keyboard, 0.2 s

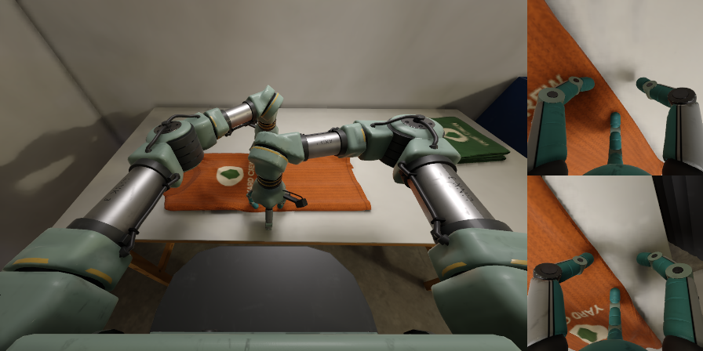R 13 482 284, 0 100 1, -86 0 -51, 70, tips 0 -43 147, 38 22 147, -37 21 146. L 10 476 564, -1 97 26, -1 -26 97, 69, tips 0 43 147, 37 -21 147, -37 -21 147. Base. Head 0 48. Camera 1299, 0 74 67, 100 0 0

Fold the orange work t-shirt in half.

R> f1 x1 L> f2 z2 middle -1 -1 -1
